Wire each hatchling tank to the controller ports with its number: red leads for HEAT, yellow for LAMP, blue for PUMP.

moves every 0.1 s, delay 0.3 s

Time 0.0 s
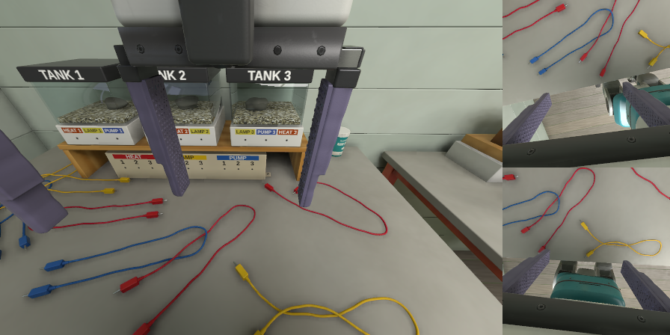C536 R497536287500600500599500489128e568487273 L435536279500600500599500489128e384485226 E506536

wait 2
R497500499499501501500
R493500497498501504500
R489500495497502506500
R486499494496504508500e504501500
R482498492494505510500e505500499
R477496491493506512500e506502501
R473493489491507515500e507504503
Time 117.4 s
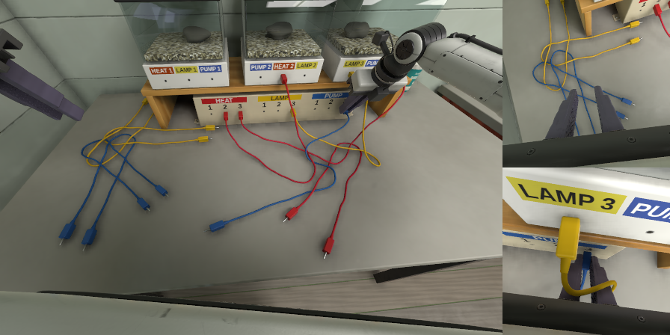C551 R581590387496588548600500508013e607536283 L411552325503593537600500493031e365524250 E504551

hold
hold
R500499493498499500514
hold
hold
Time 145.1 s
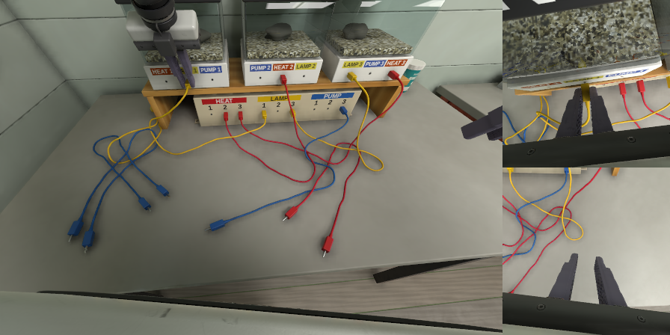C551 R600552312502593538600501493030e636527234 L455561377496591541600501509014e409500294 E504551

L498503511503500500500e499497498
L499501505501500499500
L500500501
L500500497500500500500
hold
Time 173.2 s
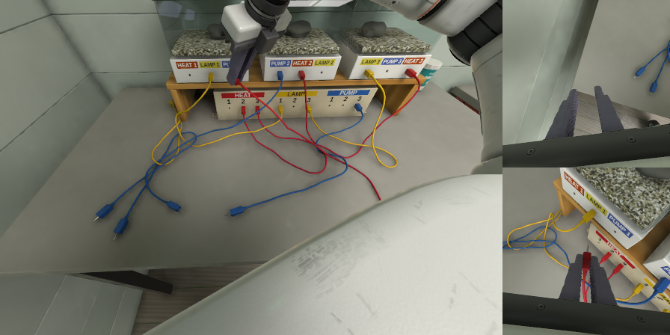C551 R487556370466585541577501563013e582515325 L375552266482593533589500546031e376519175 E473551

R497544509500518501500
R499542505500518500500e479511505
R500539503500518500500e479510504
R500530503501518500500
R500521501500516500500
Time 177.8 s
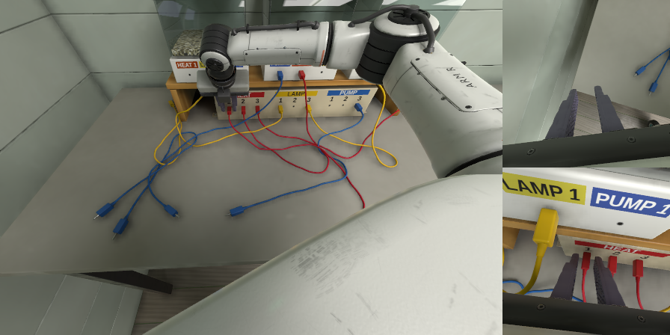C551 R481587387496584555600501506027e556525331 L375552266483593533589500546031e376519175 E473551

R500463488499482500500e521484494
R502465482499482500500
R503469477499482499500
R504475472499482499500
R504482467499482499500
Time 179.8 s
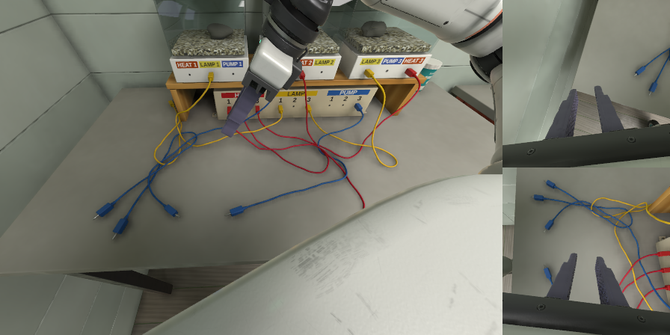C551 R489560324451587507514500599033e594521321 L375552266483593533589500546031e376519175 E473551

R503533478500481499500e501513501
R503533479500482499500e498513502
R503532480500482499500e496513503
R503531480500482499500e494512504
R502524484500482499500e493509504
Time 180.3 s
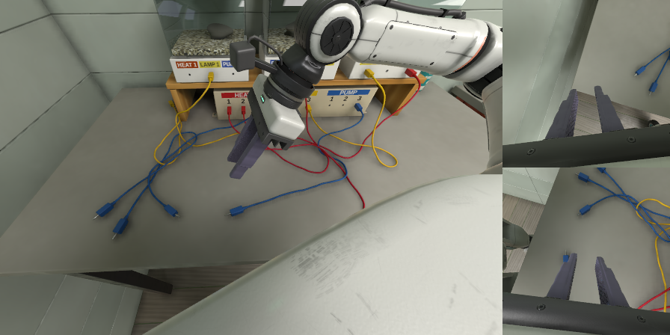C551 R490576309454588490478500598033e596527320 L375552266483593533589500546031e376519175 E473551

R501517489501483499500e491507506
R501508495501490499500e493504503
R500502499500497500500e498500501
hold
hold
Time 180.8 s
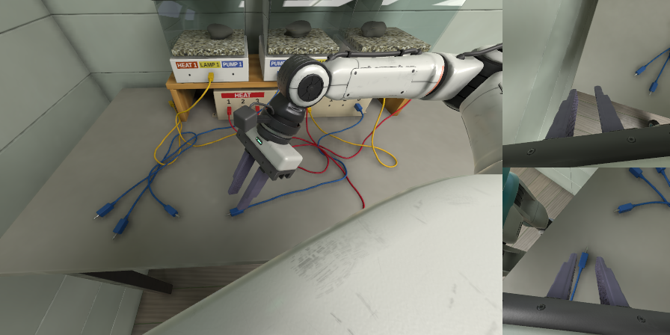C551 R492591300462589475446500584033e592534323 L375552266483593533589500546031e376519175 E473551

R500505500
R499510498
R499515498
R500517499
R500516500
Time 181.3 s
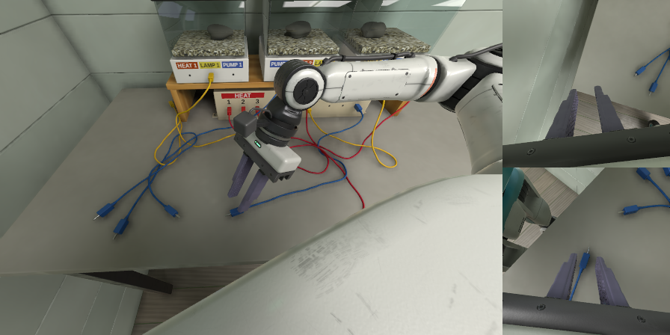C551 R492593299462589474444500583033e592534323 L375552266483593533589500546031e376519175 E473551

R500512500
R500507500
R500502500
hold
R500500500500500500467
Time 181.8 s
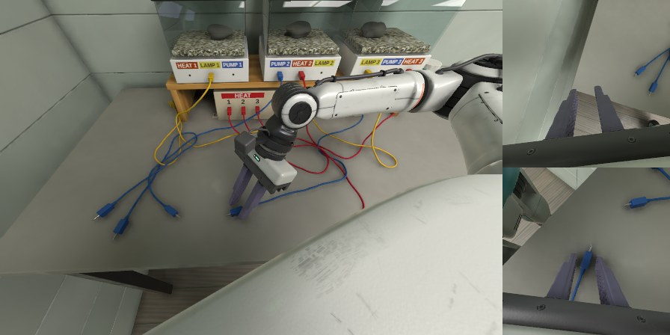C551 R491601299462589474444500583033e592538323 L375552266483593533589500546031e376519175 E473551

R500500500
hold
hold
hold
hold
hold
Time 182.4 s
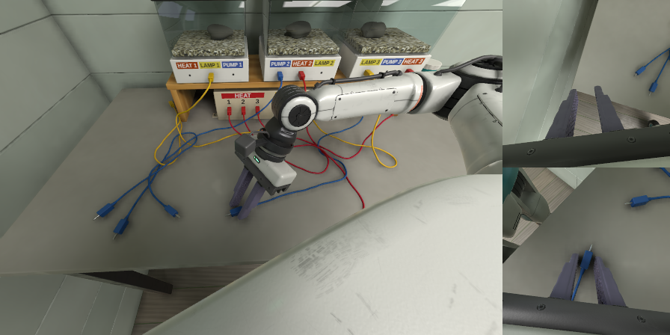C551 R491602299462589474444500583017e592538323 L375552266483593533589500546031e376519175 E473551

hold
R504494503500502500500
R510486507500504500500
R517477512500507500500
R522469516500511500500
R526464519500514500500
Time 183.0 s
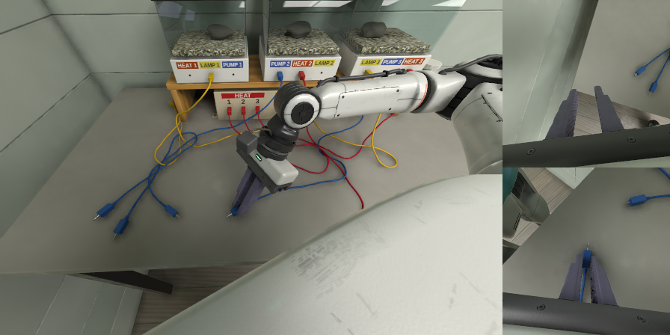C551 R493600300462589475446500584013e593538322 L375552266483593533589500546031e376519175 E473551

R528462520500516499500
R528461520499517499500
R528461520499517500500
R528461520500517500500
R525460519500516499500
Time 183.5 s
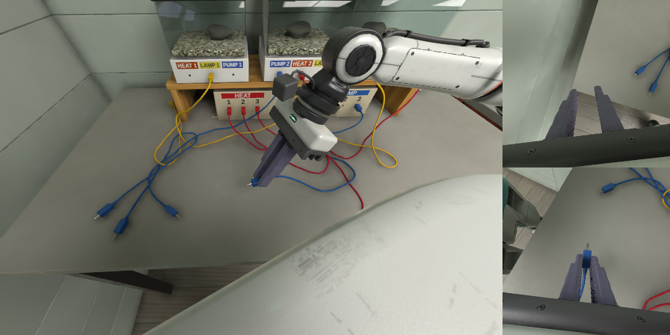C551 R506581309457589486469500595013e608532312 L375552266483593533589500546031e376520175 E473551

R517458515500516499500
R506459508500517500500
R492473499500517500500
R486489495500517500500e488488511
R505498507500517500500e503496495
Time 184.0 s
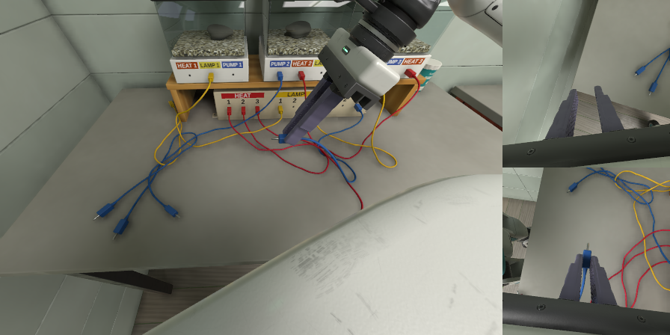C551 R519558319454589501501500600013e616529302 L375552266483593533589500546031e376519175 E473551

R530500523499517500500
R543501530499517501500
R544501531500517500500
R542501530500517499500
R542500531500517499500
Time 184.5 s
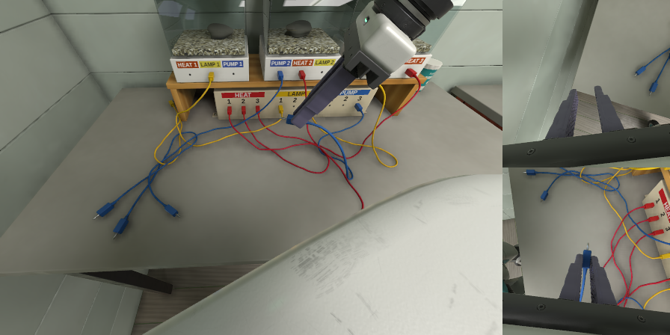C551 R524553324457589515533501594013e617527301 L375552266483593533589500546031e376519175 E473551

R543500531501517499500
R543501530501518499500
R543500530500518499500
R543500530500517499500
R543501530500517499500
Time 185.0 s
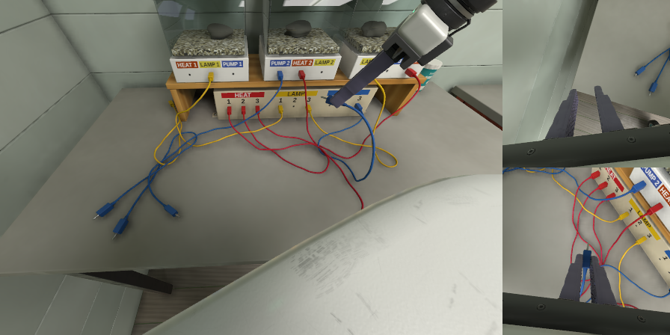C551 R548553341464589528562501578013e625533289 L375552266483593534589500546031e376519175 E473551

R543500531501517500500e501503496
R542500531501517500500e500502499
R542500530500518499500e499500501
R543500530500518499500e498498503
R543500531501517499500e499498506
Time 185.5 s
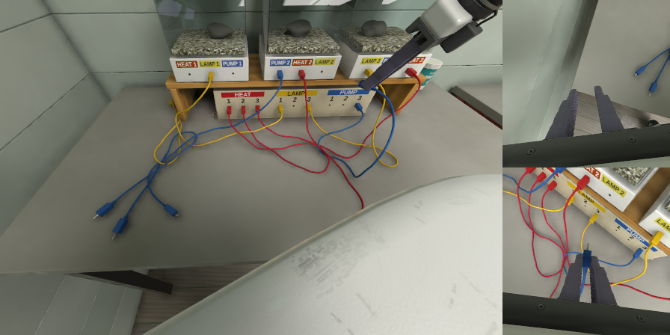C551 R570553357474589537583501556013e627534284 L375552266483593533589500546031e376519175 E473551

R542501531501517499500e497497508
R540503531501517500500e496497510
R536509531501515500500
R530514528501512499500
R517516520500509499500
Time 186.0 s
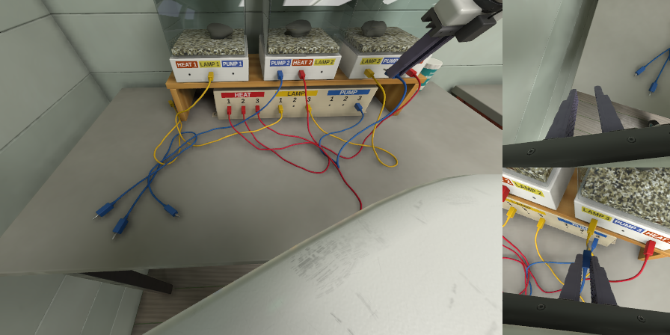C551 R596553375489589543597501523013e626534286 L375552266483593534589500546031e376519175 E473551

R505515512500506499500
R500509506
R499503502501501500500
hold
hold
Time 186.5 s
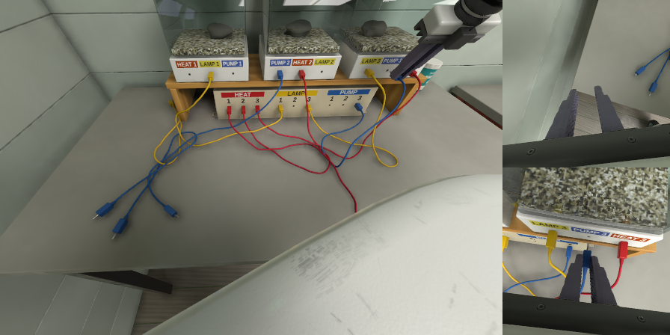C551 R607561386498590544600500505013e624533290 L375552266483593533589500546031e376519175 E473551

R499499502
R498499505
R499499507
R500500506501500500500
R499500506
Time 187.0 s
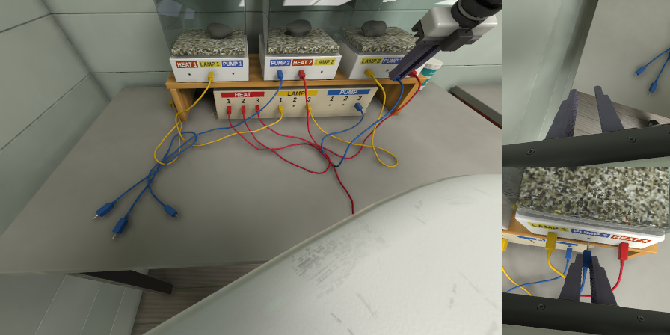C551 R607561387498589545600500504013e624533290 L375552266483593533589500546031e376519175 E473551

R499500507501500500500
R499500508
R499500509502499500500
R499500508
hold
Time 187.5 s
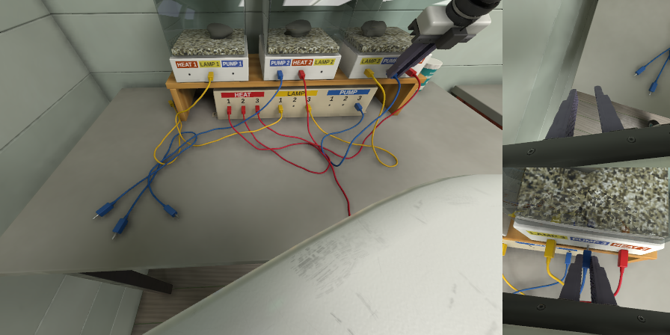C551 R606561391498589546600500504013e623532293 L375552266483593534589500546031e376519176 E473551

R499500505
hold
R499500506
R499501511502500500500
R499503516503500500500
R499504518504500500500
R499504518505500500500
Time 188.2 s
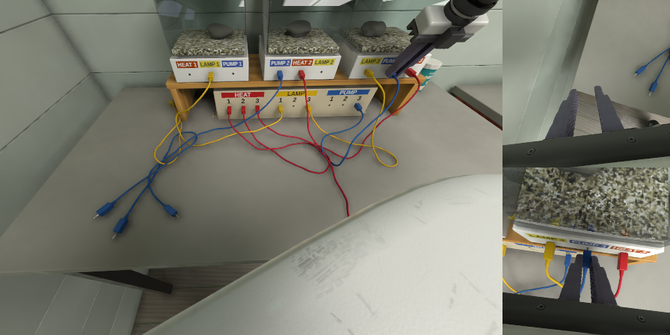C551 R607561392498589546600500505013e622532294 L375552266483593534589500546031e376519176 E473551

R499504518
hold
R500502511503500500500
R500501505501500500500
R500500500500500500500
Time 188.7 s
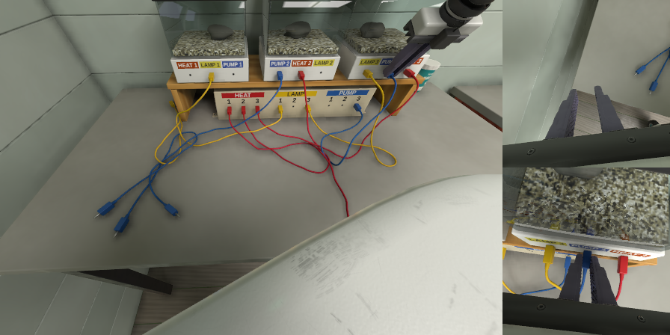C551 R606561395497589546600500505014e622532297 L375552266483592534589500546031e376519177 E473551

R500500497
R499500497500500500500
R500499497 L500500500
hold
R500499496
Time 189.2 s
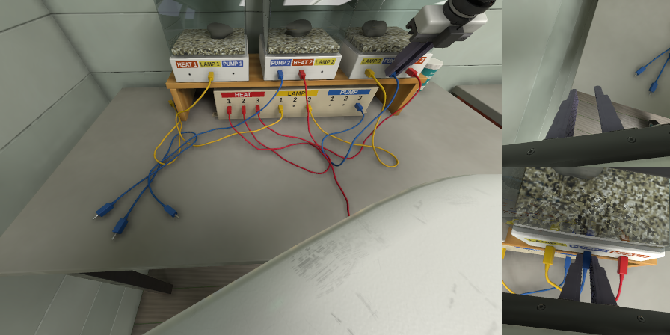C551 R606561393498589546600500505013e622532294 L375552266483593533589500546031e376519175 E473551

hold
R500499497499500500514
L500500498
R500499496
hold
hold
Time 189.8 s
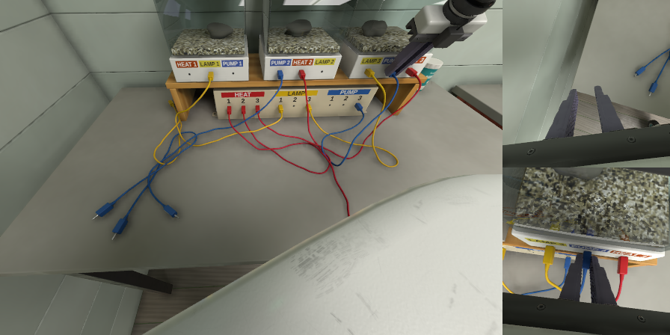C551 R606561393498589546600500505013e622532294 L375552266483593533589500546031e376519175 E473551

hold
hold
hold
hold
R500500500
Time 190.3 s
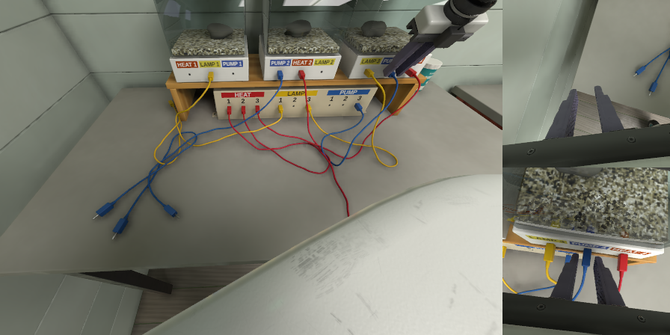C551 R606561392498589546600500505027e622532294 L375552266483593533589500546031e376519175 E473551

hold
R500499500500500500504
R500493496
R500487491500499500500
R497485483500492500500
R494486477501486500500
R491491473501483500500
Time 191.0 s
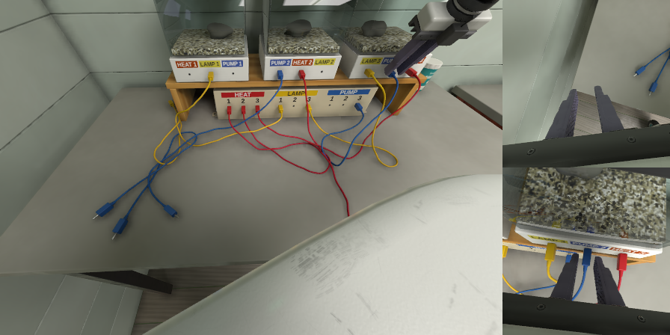C551 R606559391498589546600500505027e622532294 L375552266483593533589500546031e376519175 E473551

R488497471501482501500
R487501471501482501500e509510479 Le500499500
R487504471501482501500
R486506472501482501500
R486508472500483501500
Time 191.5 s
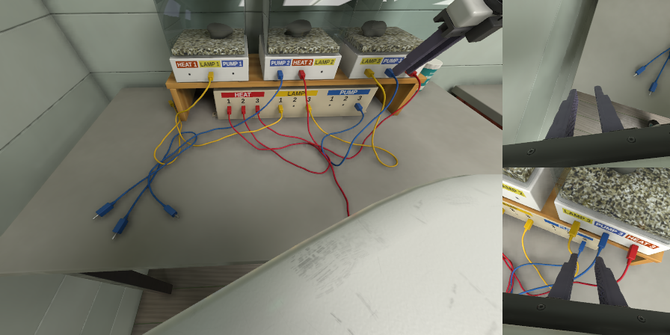C551 R602554377484588545595500532031e627533286 L375552266483593533589500546031e376519175 E473551

R486508472500483501500
R486508473501482501500
R486508473501482501500
R486508472500483501500
R487508472500483501500
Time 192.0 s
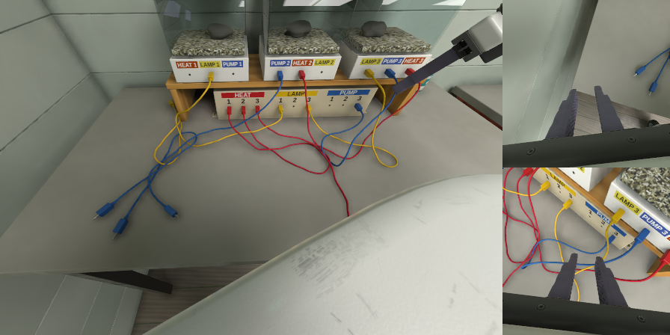C551 R594558361469587539578500562031e631539274 L375552266483593533589500546031e376519175 E473551

R487508473500482501500
R486507473500482502500e500509491
R486508472500482502500
R486508472501483501500
R486508472500483501500
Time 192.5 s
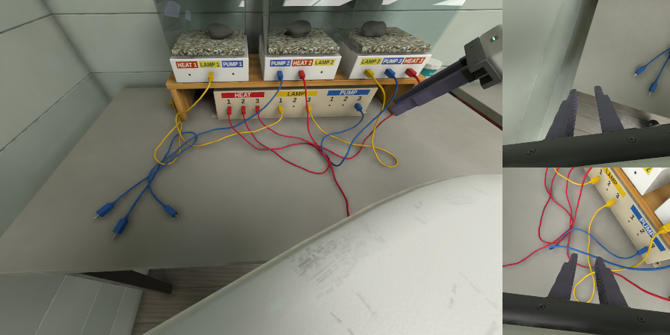C551 R586562346456585528553500585031e632543265 L375552266483593533589500546031e376519175 E473551

R486508473500482501500
R486508473500482501500
R486507473500483502500
R486507473500483502500e499507496
R486508472499482501500e499508499
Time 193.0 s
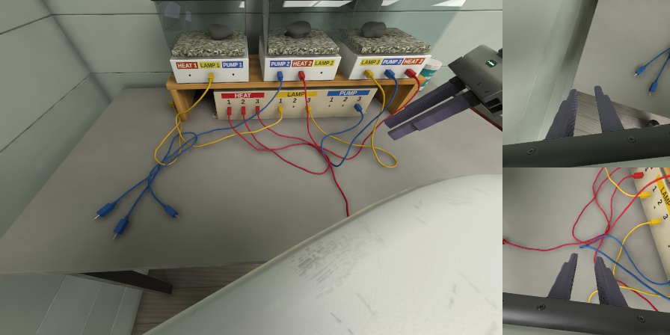C551 R578567331447584512521499598031e632547260 L375552266483593533589500546031e376519175 E473551

R486508472499482501500e501499495
R486508473500483502500e502491491
R487508472500483502500e500495496
R486507472499482501500
R486507473499482501500
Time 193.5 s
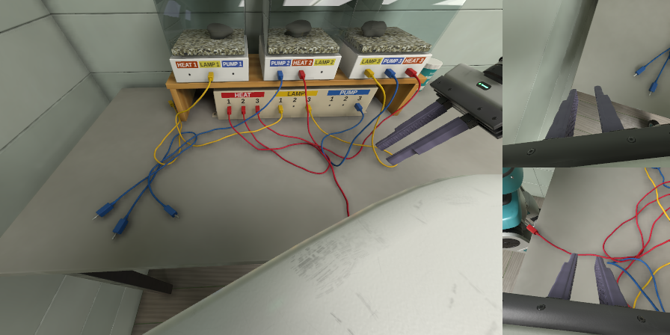C551 R571571315444582493488500599031e632548257 L375552266483593533589500546031e376519175 E473551

R486508473499483501500
R486508472499483502500
R486508472499483502500
R487508473499483501500
R487508473499482501500e500499509
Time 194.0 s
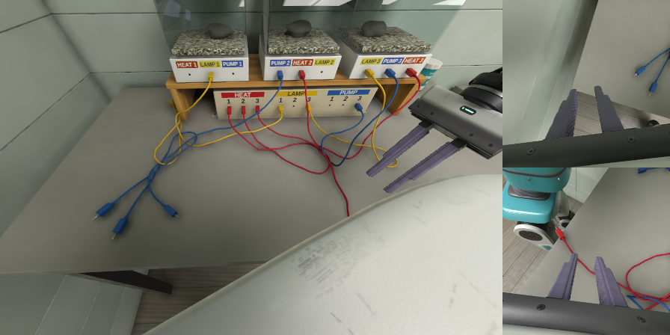C551 R563575300448581474455500589031e632547256 L375552266483593533589500546031e376519175 E473551

R486509473499482501500e499501512
R486510474499483501500
R487512475499483501500
R488516476499483501500
R490519480499483501500
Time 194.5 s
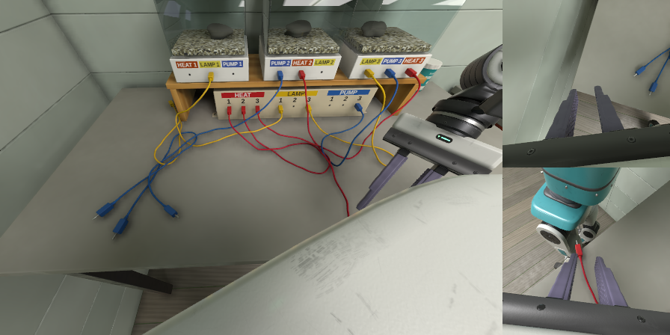C551 R555580284458579456428500569031e632547260 L375552266483593533589500546031e376519175 E473551

R494519488499483501500
R498517496499484501500
R500510499500490501500
R500503500
hold
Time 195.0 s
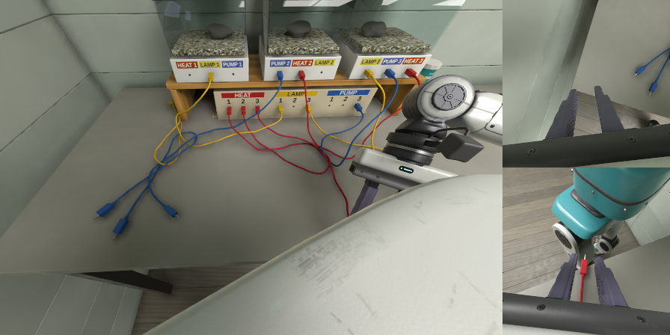C551 R550590274474578442409500541031e631542271 L375552266483593533589500546031e376519175 E473551

hold
hold
hold
R501505501
R502510502
R501514502500501500500
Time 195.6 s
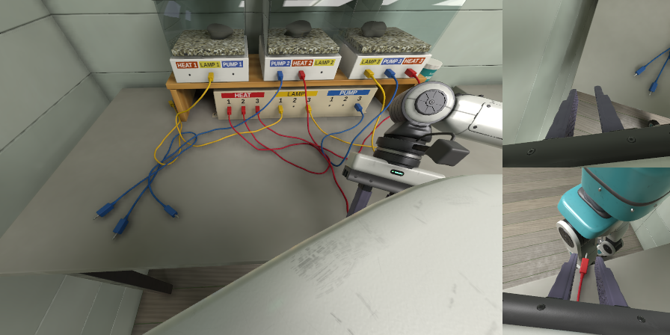C551 R550591274477578441407499536031e630540275 L375552266483593533589500546031e376519175 E473551

R500516502
R500515501
R501512500
R500506500
R500502500
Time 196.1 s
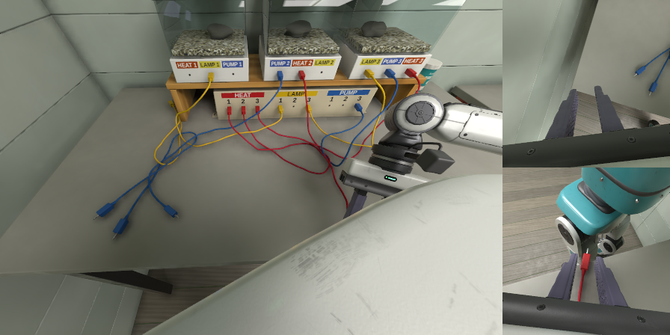C551 R550597275476577441407499537031e630540275 L375552266483593533589500546031e376519175 E473551

hold
R500500500500500500469
hold
hold
hold
hold
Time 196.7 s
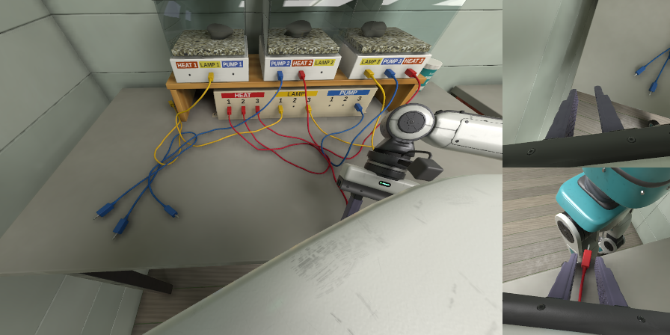C551 R550601275476578442407499537031e630539275 L375552266483593533589500546031e376519175 E473551

hold
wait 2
R503499507e499504501
R506499515
R507499517
R505498516500501499500
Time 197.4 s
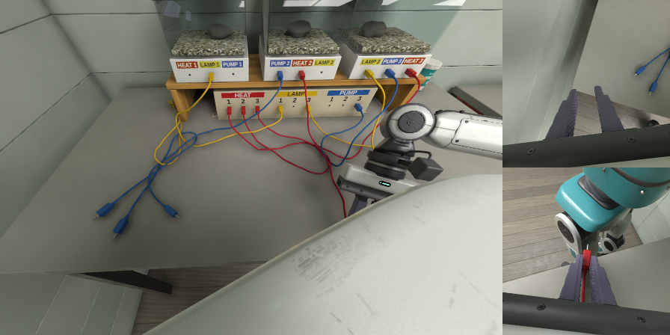C551 R551600275476578442407499537013e630539275 L375552266483593533589500546031e376519175 E473551

R500493513500508499500
R493487510500515500500
R487480512500518501500
R483474516500518500500
R481471518500519500500
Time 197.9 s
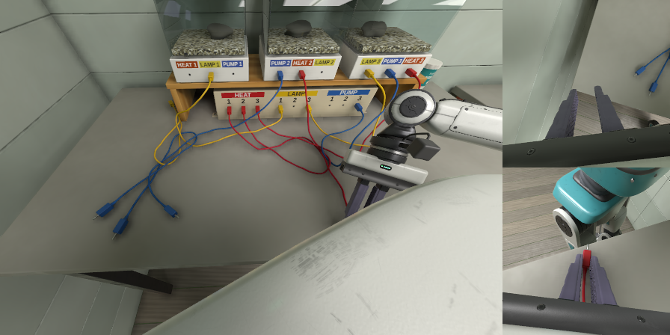C551 R552598283472578444411500545013e630540276 L375552266483593533589500546031e376519175 E473551

R481470517500519500500
R481469517499518501500
R480469518499518501500e498502507
R480470519500518500500e497502510
R481470518500518500500
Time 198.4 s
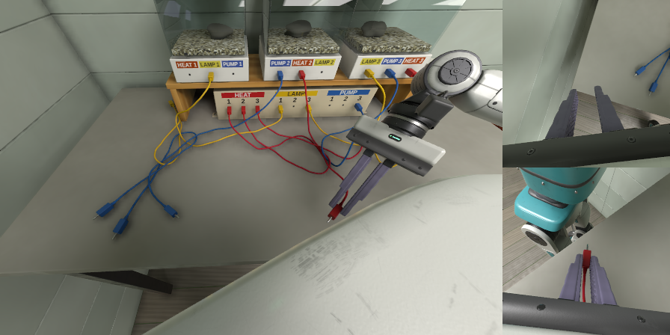C551 R543583292454578458432500573013e631541273 L375552266483593533589500546031e376519175 E473551

R480471518500518501500
R479472519500519501500
R477475521499519500500
R476477523499518500500
R475481524500518501500
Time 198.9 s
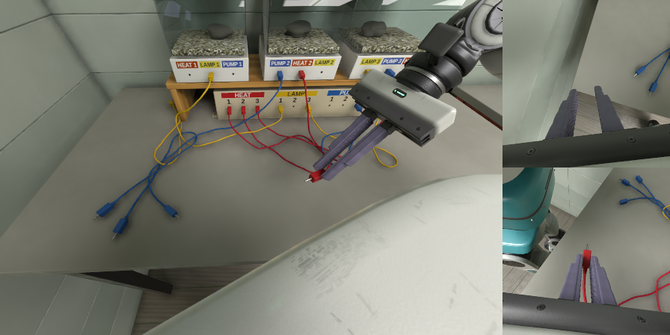C551 R532566303442578476461500592013e629540278 L375552266483593533589500546031e376519175 E473551

R473484525500519501500
R472488526500519500500
R472491527500519500500
R471495527500519501500
R471497527501518501500
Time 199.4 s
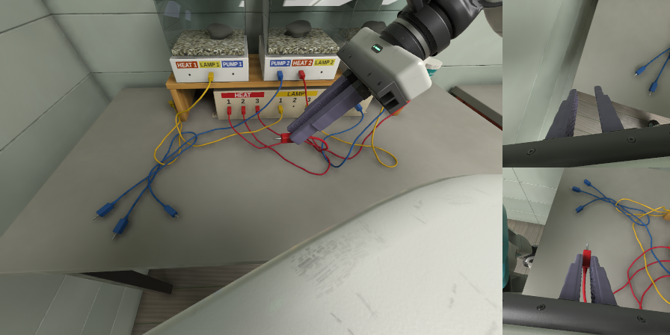C551 R517555316437578497496500600013e624533290 L375552266482593533589500546031e376519175 E473551

R471499527501518500500e478482525
R471500528500519500500e474479525
R471499528500519500500
R471500528500519500500
R471500528501519501500
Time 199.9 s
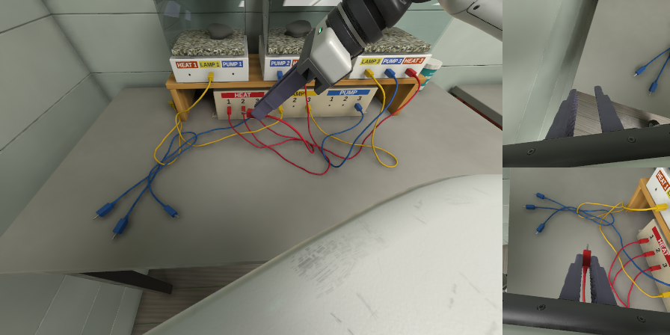C551 R501553331440578519531500595013e614524305 L375552266482593533589500546031e376519175 E473551

R472500528501519501500
R472500528500519500500e459481518
R471500528500519500500e455480515
R471500528500519500500e454483513
R471500527500519500500
